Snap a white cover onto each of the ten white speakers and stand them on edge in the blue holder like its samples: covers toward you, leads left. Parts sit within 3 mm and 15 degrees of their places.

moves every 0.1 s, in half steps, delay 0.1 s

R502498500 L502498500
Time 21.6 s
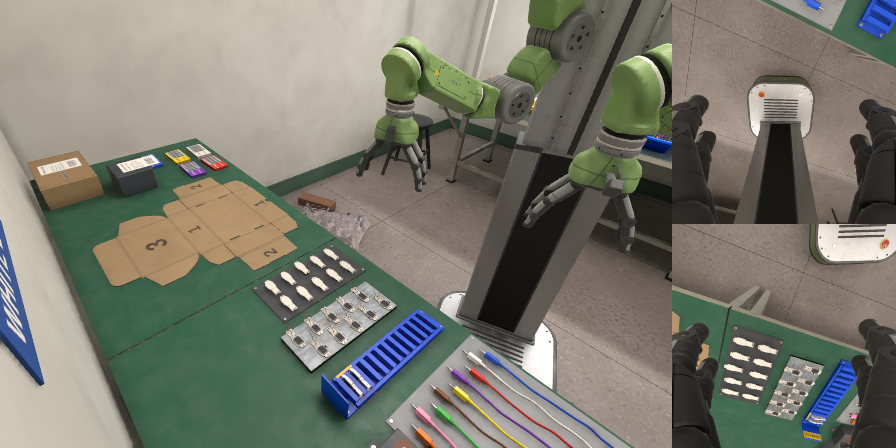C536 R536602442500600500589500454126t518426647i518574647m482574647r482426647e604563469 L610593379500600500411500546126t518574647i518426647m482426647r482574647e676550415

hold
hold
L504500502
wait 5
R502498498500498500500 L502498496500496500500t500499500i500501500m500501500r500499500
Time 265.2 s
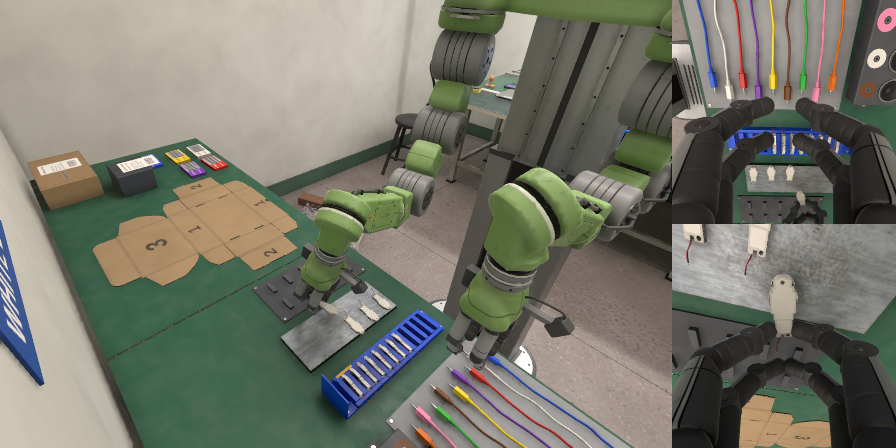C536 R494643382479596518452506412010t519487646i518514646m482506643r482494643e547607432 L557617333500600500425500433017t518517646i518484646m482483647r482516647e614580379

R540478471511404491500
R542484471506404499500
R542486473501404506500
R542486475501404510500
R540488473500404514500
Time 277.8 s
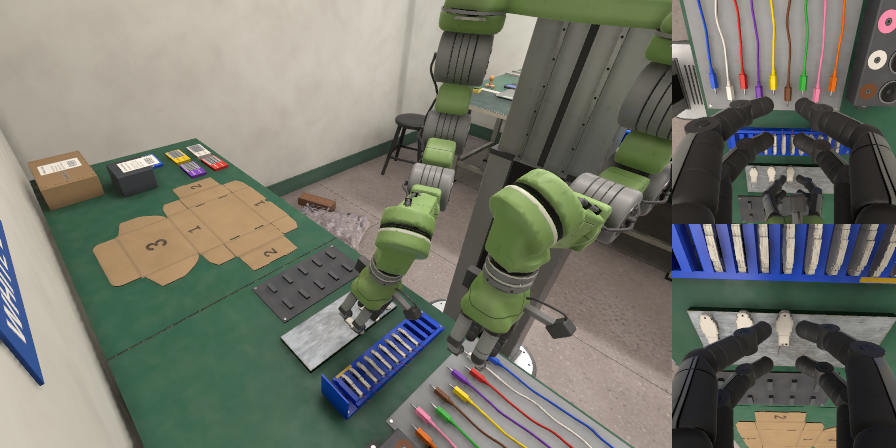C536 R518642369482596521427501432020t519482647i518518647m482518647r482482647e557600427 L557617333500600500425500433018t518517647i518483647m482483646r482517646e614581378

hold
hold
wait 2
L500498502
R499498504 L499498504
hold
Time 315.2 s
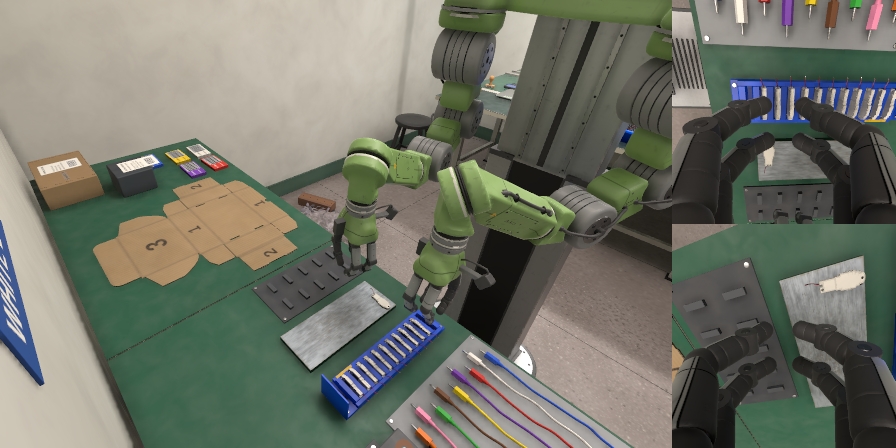C536 R514635398493600506537509407017t519483647i518516646m482516646r482484646e561596454 L548629362495600496426493433019t519517646i518482647m482484646r482516646e619595392

R555512467502600518500r500499500 L532450391503502492500
R555512467499598520500i500501500 L532456395503502494500
R557514467497598524500 L527466415502500496500
R554518469495594524500 L520476438501500496500
R544522475495576520500 L512486467
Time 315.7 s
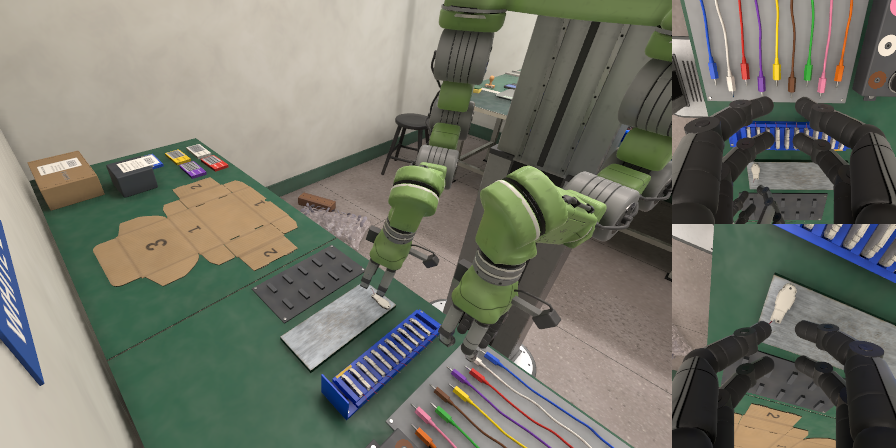C536 R528638389484597517449507414020t519482647i518518647m482518647r482482647e565599448 L556618336499600501425500433018t519517646i518483647m482483647r482517646e615582381

R530522484496554514500
R515512492497528508500 L500498502
hold
R502500502500502500500
Re503464508
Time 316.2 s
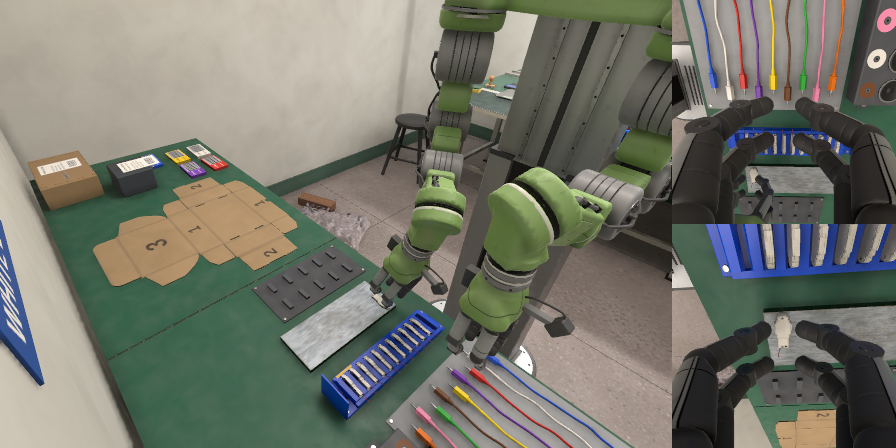C536 R533642386482596521423499436020t519482647i518518647m482518647r482482647e567600445 L557617333500600500425500434018t519517646i518483647m482483647r482517646e614579379

R500498502
R500498502
hold
R499500504 L499500504
Re503466510
hold
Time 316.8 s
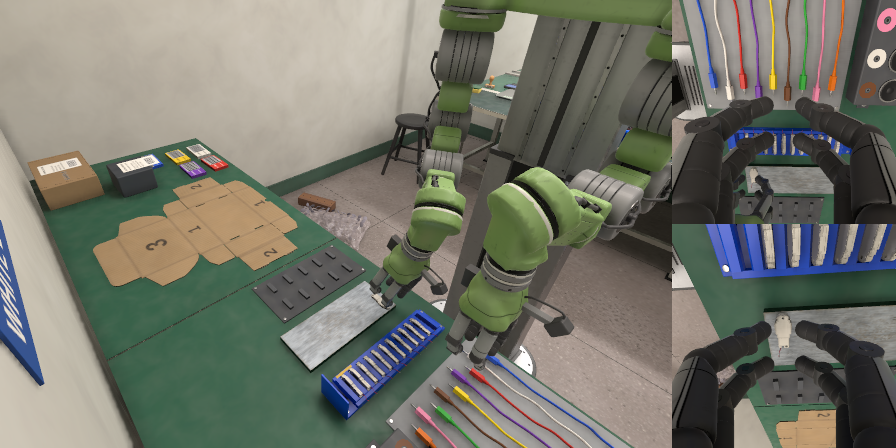C536 R533642386482596521423500436020t519482647i518518647m482518647r482482647e566600445 L557617333500600500425500434018t519517646i518483647m482483647r482517646e614580379

L500498502
hold
hold
R502514502t500506500i500495500m500494500r500505500
R502528502e500514502
R502530500t500506500i500495500r500505500e500510502
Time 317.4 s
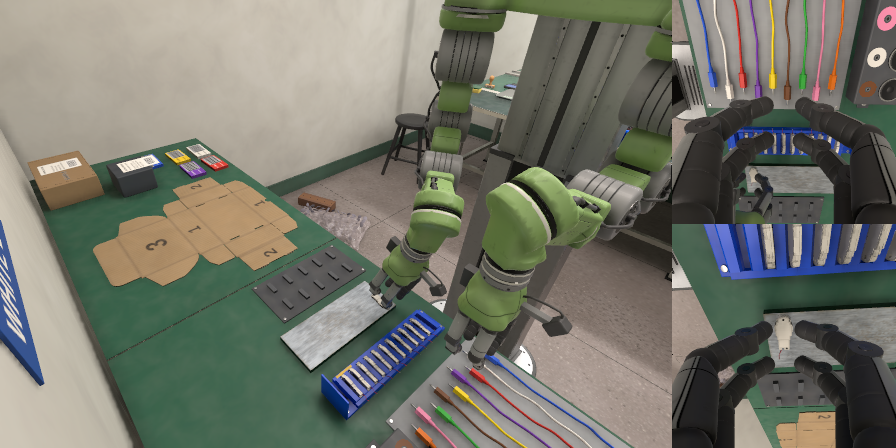C536 R533644386482596521423500436015t519485647i518516647m482516647r482484647e566601445 L556617334500600500425500434018t519517646i518483647m482483647r482517646e614580379

R502526500t500506500i500494500m500494500r500505500e500508502
R502518500t500506500i500495500m500494500r500505500
R502512502t500506500i500494500m500494500r500505500
Rt500505500i500494500m500494500r500506500
R499502504t500502499i500498499m500498499r500502499
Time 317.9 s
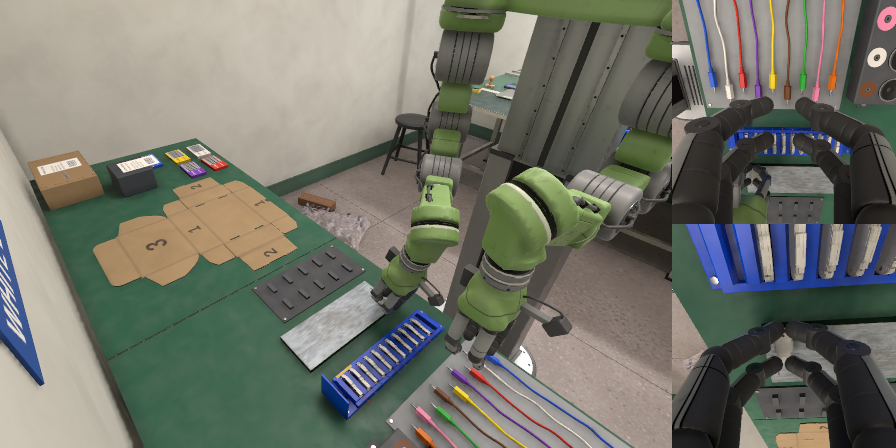C536 R533650386482596521423500436000t519494647i518509647m482507647r482491647e567603445 L556617334500600500425500434018t519517646i518483647m482483647r482517646e614580379

R490498515t500506497i500493497m500493497r500507497
R481500526t500505497i500494497m500494497r500506497
R476500531t500505498i500493498m500493498r500506498
R475500535t500508496i500488495m500488495r500511495
R476498533t500509496i500486494m500487494r500513494
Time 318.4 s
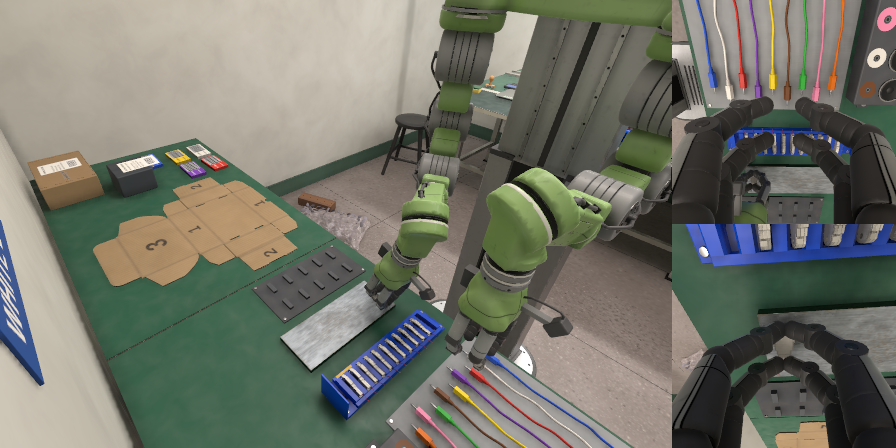C536 R529650391482596521423500436000t519495647i518508647m482505647r482493646e566604448 L556617333500600500425500434018t519517646i518483647m482483647r482517646e614580379

R478498529t500510495i500485493m500486493r500514493
R481500526t500509496i500487494m500488494r500512494
R483500522t500510495i500486493m500486493r500514493
R485500520t500511495i500484492m500485492r500515493
R490498517t500513494i500483491m500483491r500517492
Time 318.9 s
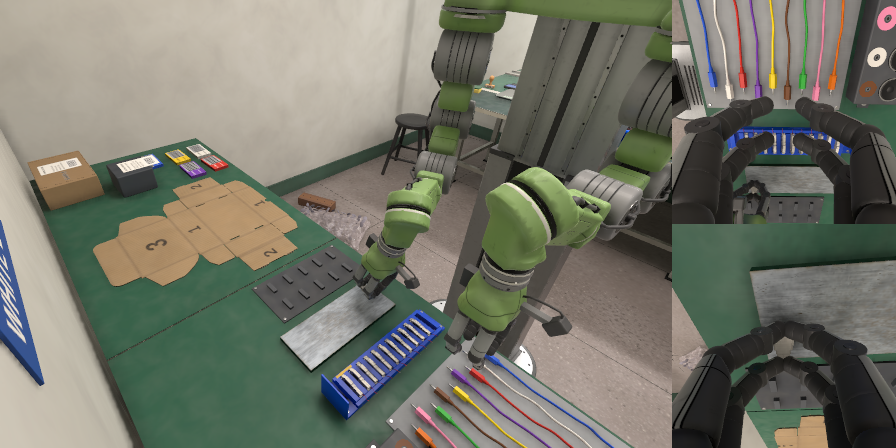C536 R523650398482596521423500436000t519496646i518507647m482505646r482494646e566605454 L556617334500600500425500434018t519517646i518483647m482483647r482517646e614580379

R495492509t500512494
R499488504
R497486506t500505497i500490495m500491495r500509495
R492486513t500492499i500504499m500506499r500495499
R485490522t500483500i500514500m500516500r500486500
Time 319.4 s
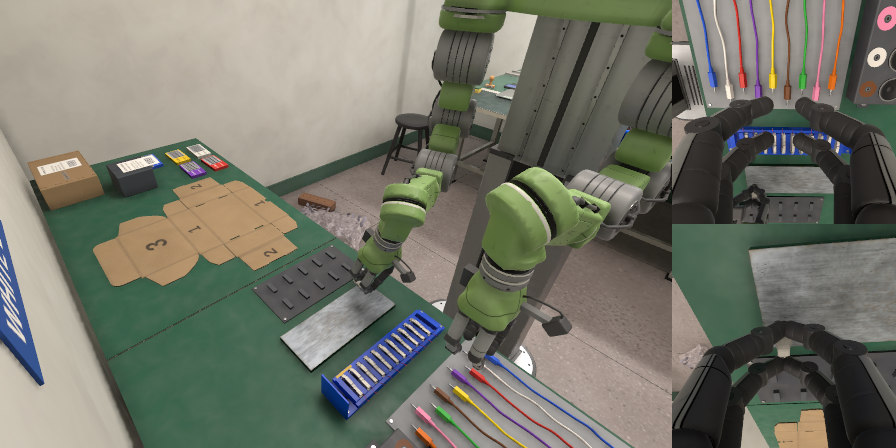C536 R522648400482596521423500436000t519495646i518507646m482505646r482493646e566604454 L556617334500600500425500434018t519517646i518483647m482483647r482517646e614580379

R478494529t500484501i500515501m500516501r500485501e500494514
R476502533t500489501i500512501e500498516
R476504531t500497500e500504514
R483506526m500502500r500499500e499506510
R488502519e499502508
